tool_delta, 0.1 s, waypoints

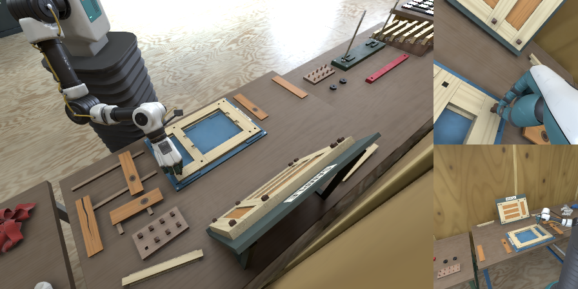R -183 670 415, 2 100 -4, 55 -5 -83, 0, tips 15 42 124, 16 52 125, 7 44 73, -10 40 65, -21 39 59. Base. Camera 1560, -5 79 61, 100 6 0

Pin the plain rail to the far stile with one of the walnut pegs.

R500500502t502518492i503482492m500500497r500500497l501500497 B500500500
